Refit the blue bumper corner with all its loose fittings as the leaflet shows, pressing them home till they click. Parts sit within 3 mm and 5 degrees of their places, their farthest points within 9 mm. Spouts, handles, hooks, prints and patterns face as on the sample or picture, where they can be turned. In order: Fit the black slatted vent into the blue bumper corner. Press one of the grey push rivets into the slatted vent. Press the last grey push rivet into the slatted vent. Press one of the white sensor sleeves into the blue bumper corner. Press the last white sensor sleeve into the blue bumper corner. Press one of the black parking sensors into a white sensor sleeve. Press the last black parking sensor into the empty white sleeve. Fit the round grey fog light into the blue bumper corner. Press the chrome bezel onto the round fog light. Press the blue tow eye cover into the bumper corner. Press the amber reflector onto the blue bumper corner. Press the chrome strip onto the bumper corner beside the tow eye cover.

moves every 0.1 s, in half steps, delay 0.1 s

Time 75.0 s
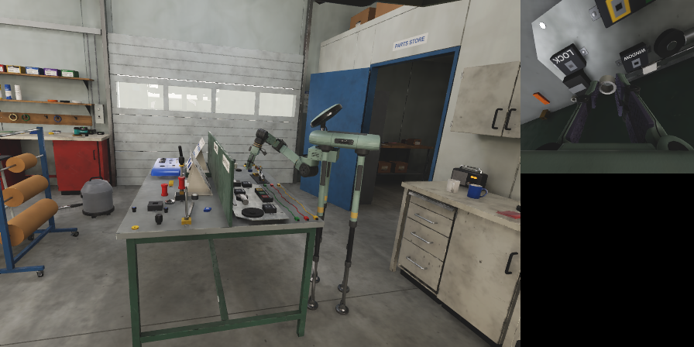C513 R486602740468595495483489402027e542573821

B493507543
B493508548
B492509554
B491510558
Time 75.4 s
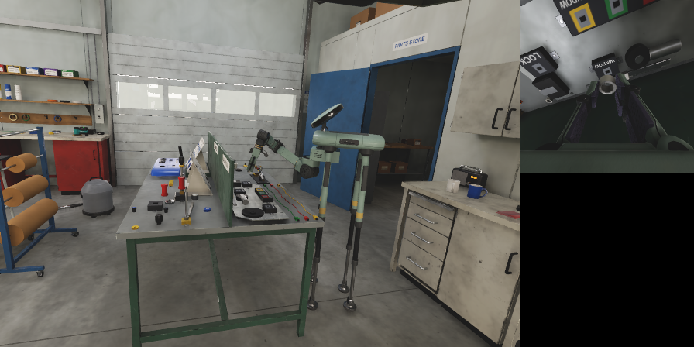C513 R489602716469595491496489401027e534573803

B490511561
B490511565
B489512569
B489512573
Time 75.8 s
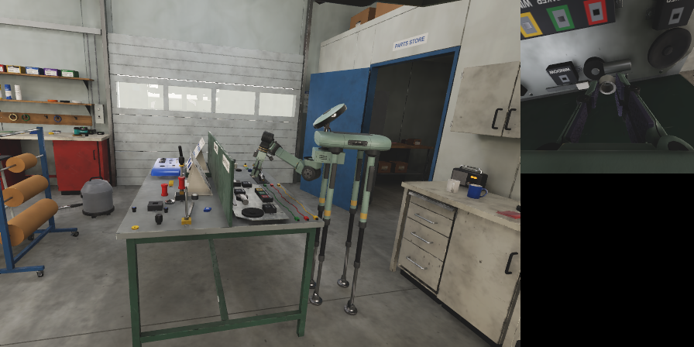C513 R497602682471595486513490401027e527573775

B488513575
B488513577
B487514580
B487513581
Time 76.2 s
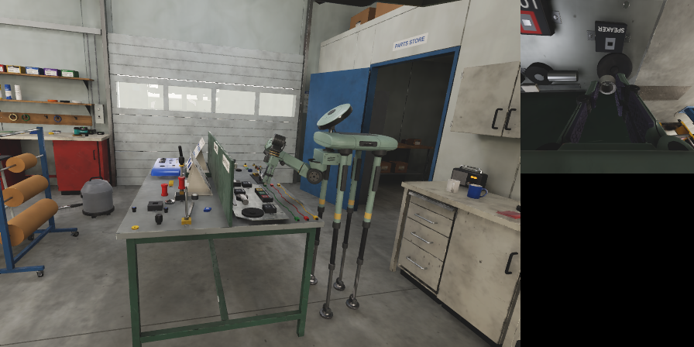C513 R517602643475595480535489407027e525573740

B486514583
B486514586
B486514585
B486514587
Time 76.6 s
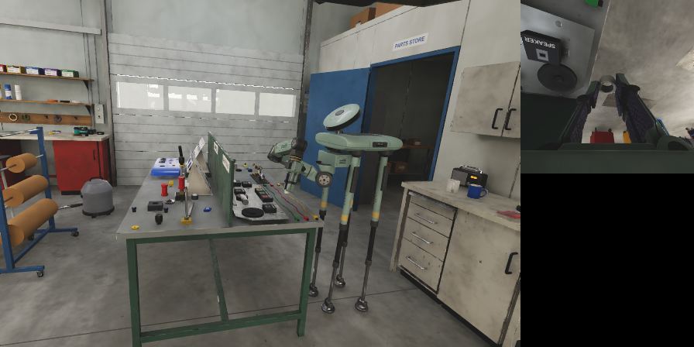C513 R547602606481595475556490418027e531573702

R500500500499500498500 B487514585
R500500500 B487514584
B486515585
B486514584
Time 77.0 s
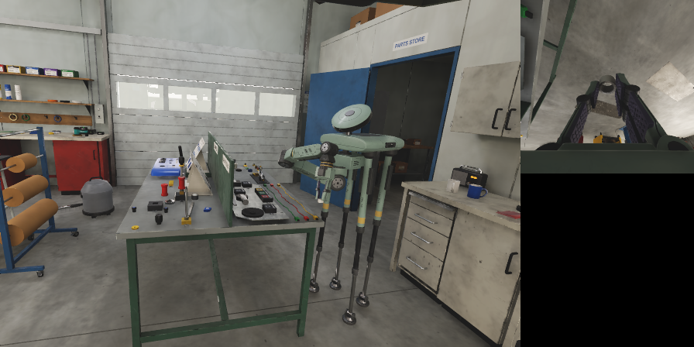C513 R587603576488595471575489435027e547573666

R501498502 B487513581
B488513580
B488513578
B488513575
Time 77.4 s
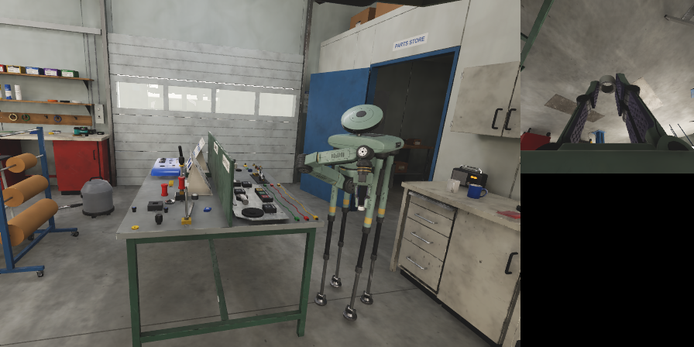C513 R631602559496595469588489455027e571573636

B489512571
B489512569
B490511565
B490510560
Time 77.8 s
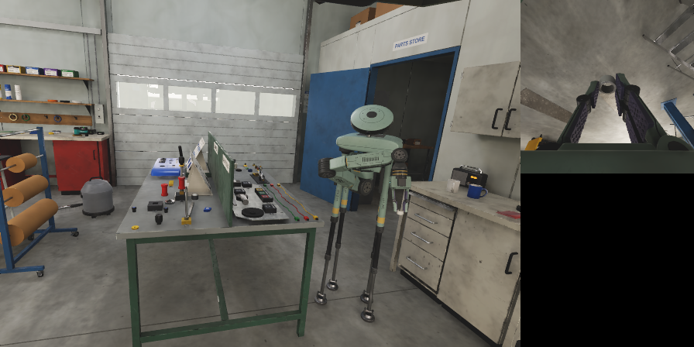C513 R673602552503595468596489475027e598573615

B491510558
B492509552
B493508547
B493507543
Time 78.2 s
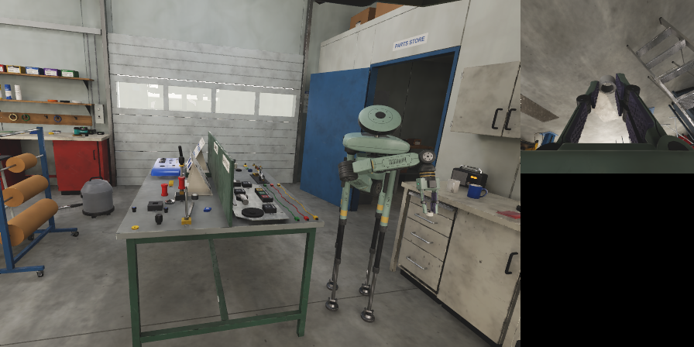C513 R707602553508595469599489491027e622573603

B494507538
B495506532
B496505527
B497504522
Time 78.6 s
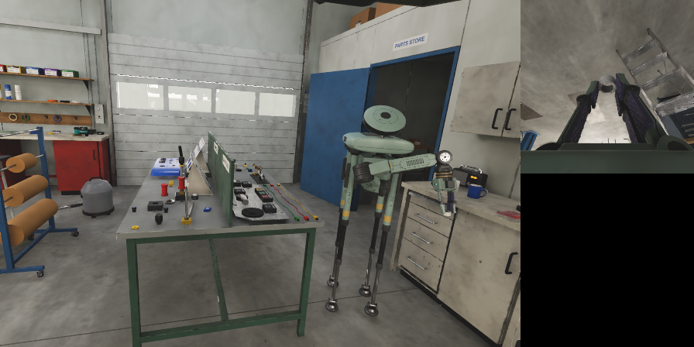C513 R729602557511595470599489503027e639573597

B498503516
B499502510
hold
B501501499
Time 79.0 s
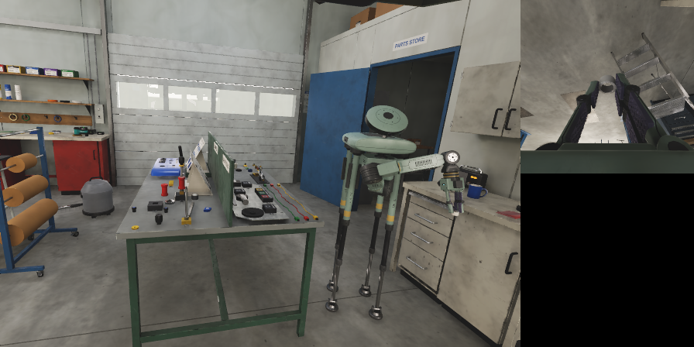C513 R739602560513595471599489508027e647573594

B504502496
B508504492
B512507489
B516509485
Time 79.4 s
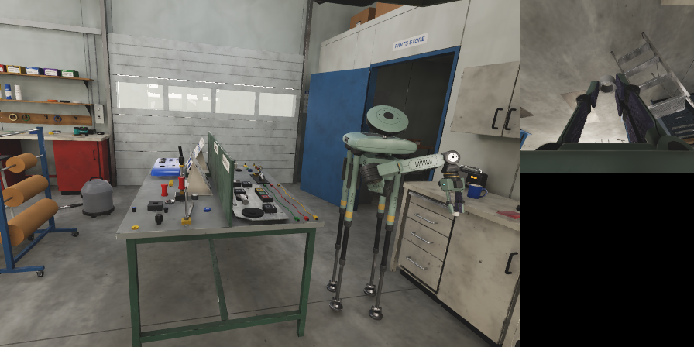C513 R737602558513595471599489507027e646573593

B520511482
B523513478
B526515476
B529517472
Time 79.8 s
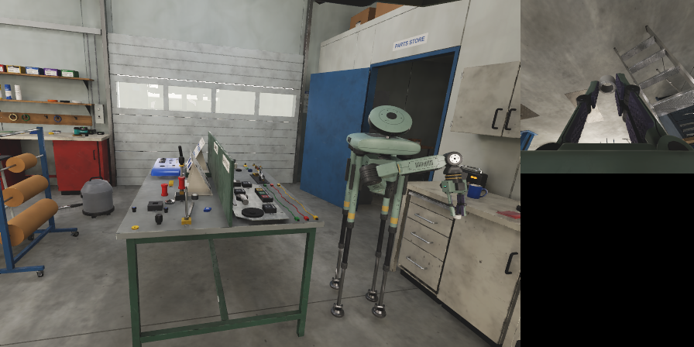C513 R732602547511595470599489502027e643573588

B533518469
B536520466
B539522463
B542523461
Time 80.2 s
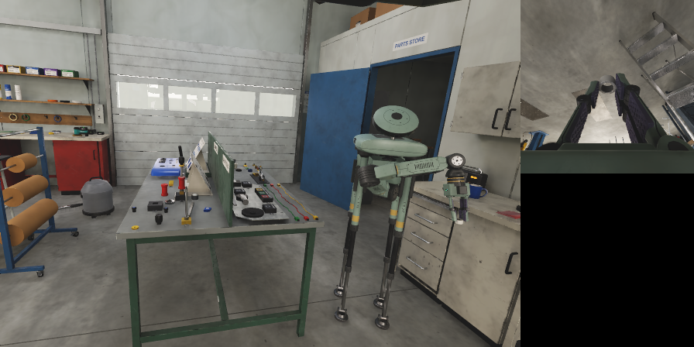C513 R722602531509595469599489493027e637573579

B545524458
B548526455
B551528451
B554529449
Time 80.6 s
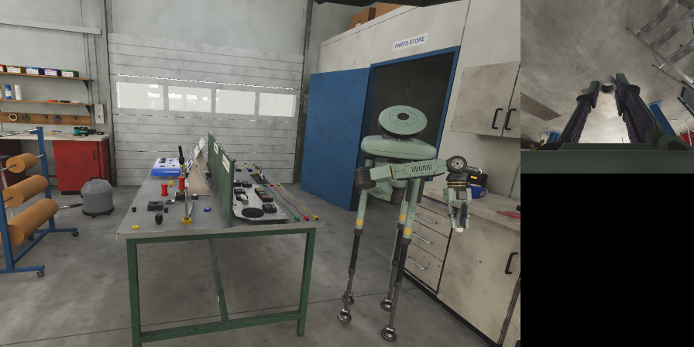C513 R706602510505595468597489481027e627573568

B555529449
B558530446
B559531445
B562533442
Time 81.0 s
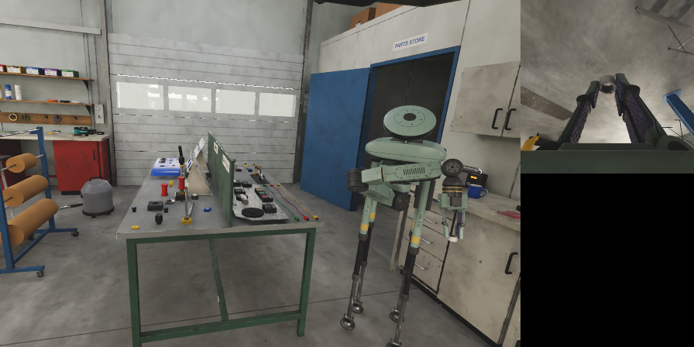C513 R683602486500595468593489466027e614573556

B563533441
B564533440
B567534438
B567535438
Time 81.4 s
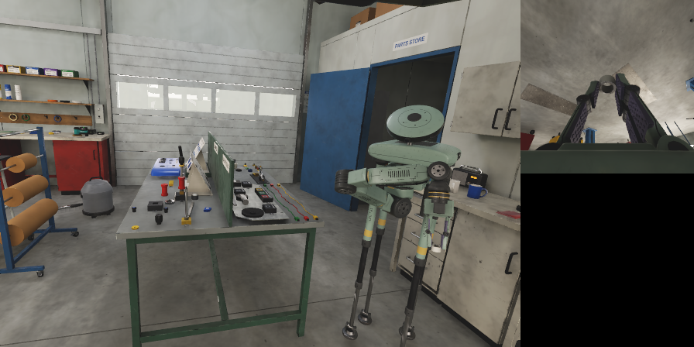C513 R652602464494595469586489450027e596573545

B568536436
B569536436
B568535436
B569535436
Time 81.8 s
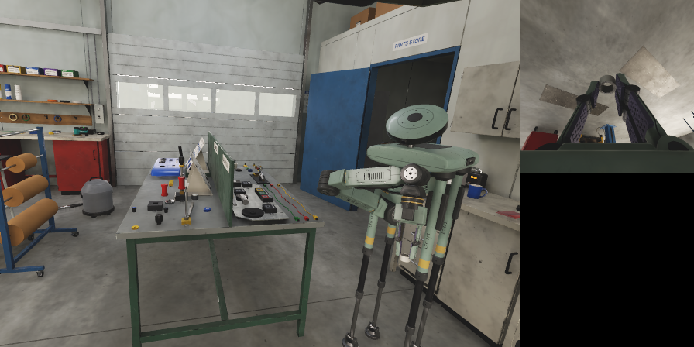C513 R616602446489595470575489435027e576573536

B570536435
B570536435
B569536436
B567535437
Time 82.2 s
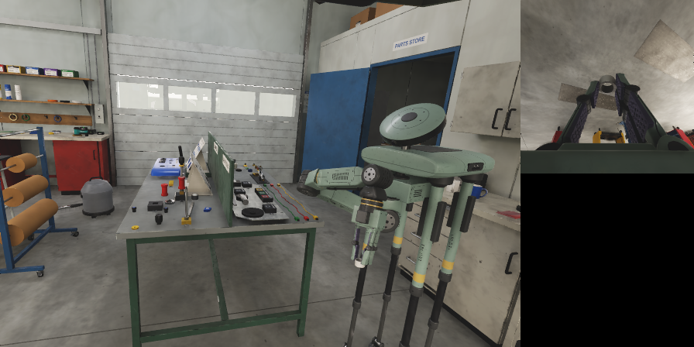C513 R575603436483595473561489422027e553573532

B567535437
B567535437
B565534440
B563533442
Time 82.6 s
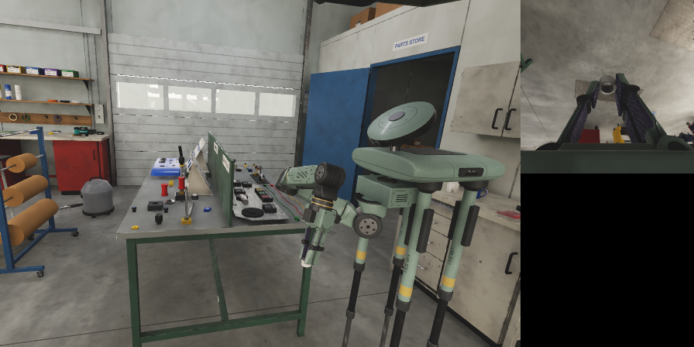C513 R535603433478595477546489412027e531573532

B561532443
B561532443
B559531444
B558530446
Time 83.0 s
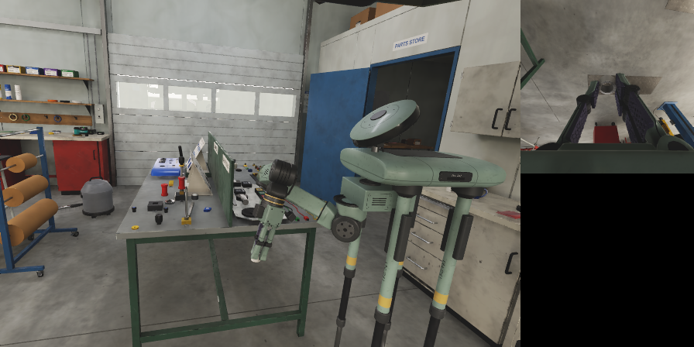C513 R498602438475595481530489405027e511573535

B554528450
B552528451
B548527454
B546525457
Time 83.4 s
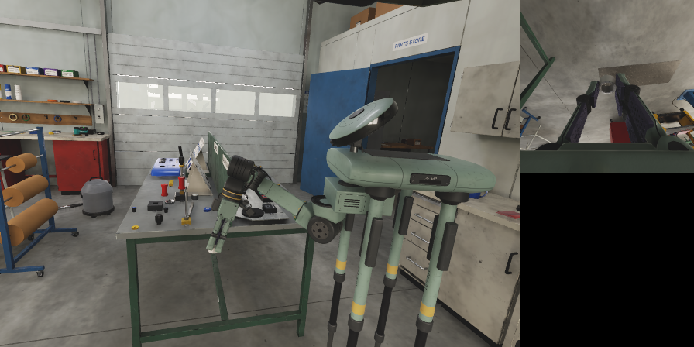C513 R466602447472595485515489402027e494573542

B543523460
B541522461
B537521464
B534519468
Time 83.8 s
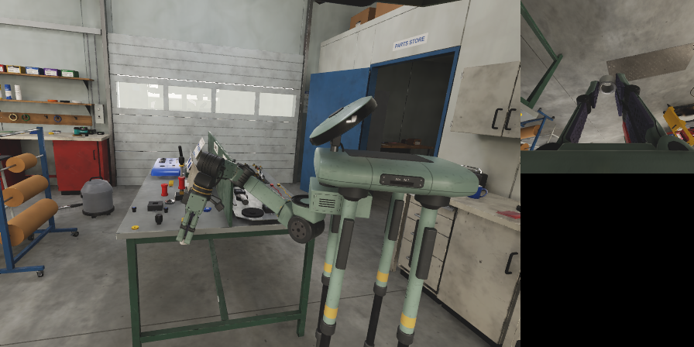C513 R441603458470595488503489401027e481573548

B532518470
B527515474
B524514477
B521512480
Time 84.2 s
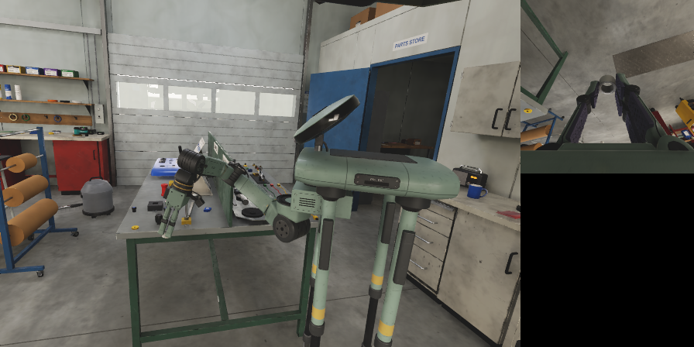C513 R425603468470595491494489401027e472573554

B517510484
B514508487
B510506491
B506504494
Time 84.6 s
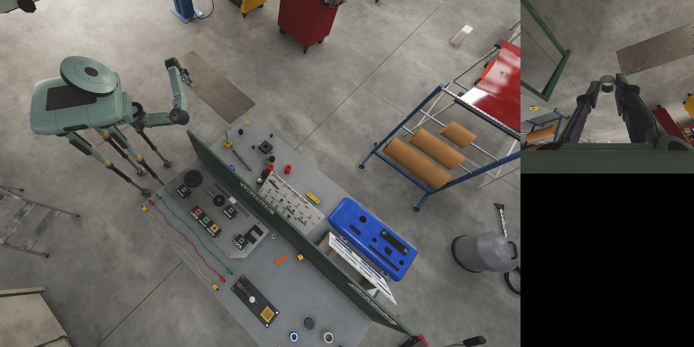C567 R379841574522595523456489589027e381812475

hold
B502501499
B506503500
B511506499
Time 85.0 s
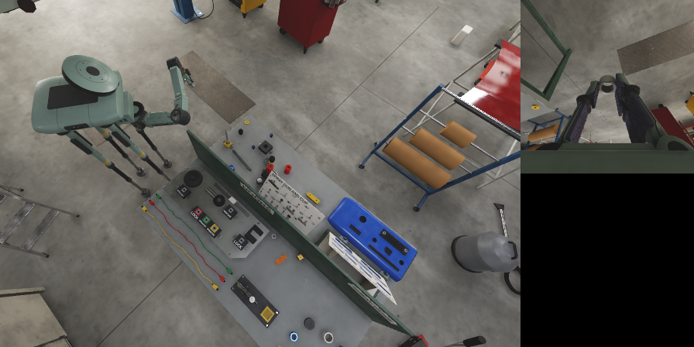C567 R381841573522595523457489589027e383812475

B516509499
B521512499
B525515499
B529518498
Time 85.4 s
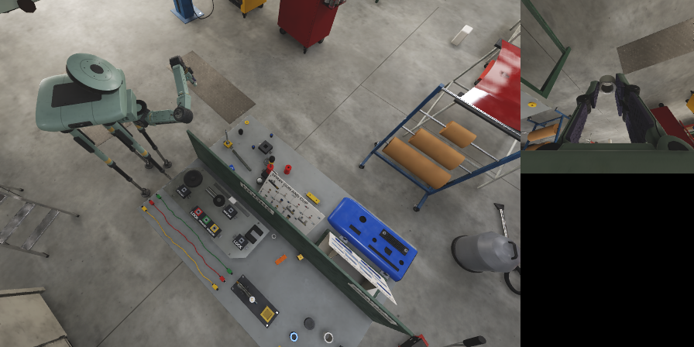C567 R386841578522595523457489589027e388812480

B534520498
B538522498
B542524497
B545527497
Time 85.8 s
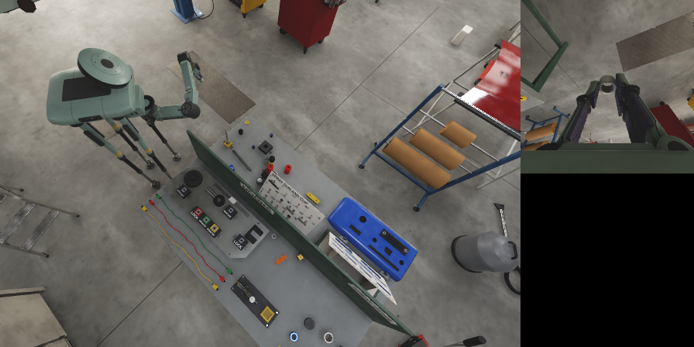C567 R398841589523595523457489590027e399812490

B548529497
B551530497
B555532497
B557533497
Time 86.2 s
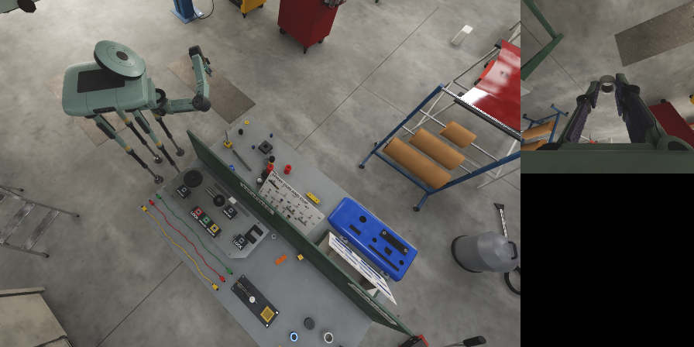C567 R416841604523595522458489590027e416812506

B559535496
B561536496
B563537496
B565538496
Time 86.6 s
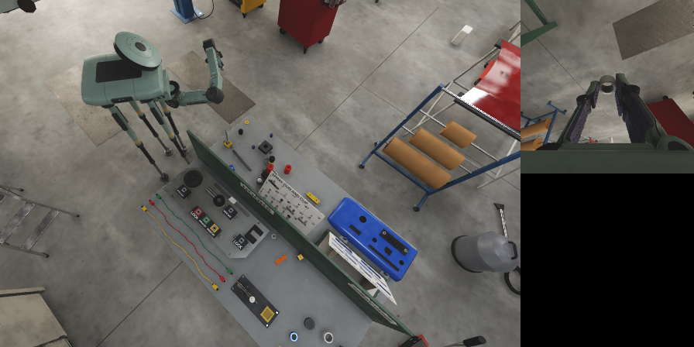C567 R438841622523595522459489591027e436812524

B564537496
B566539496
B566539496
B566539497
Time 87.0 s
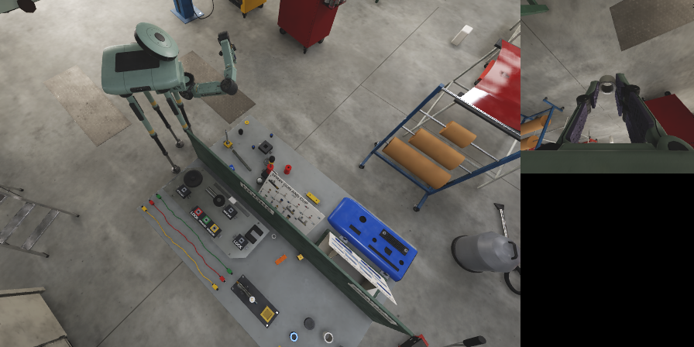C567 R463841642523595522460489591027e460812544

B565538497
B565538496
B564537496
B562536496
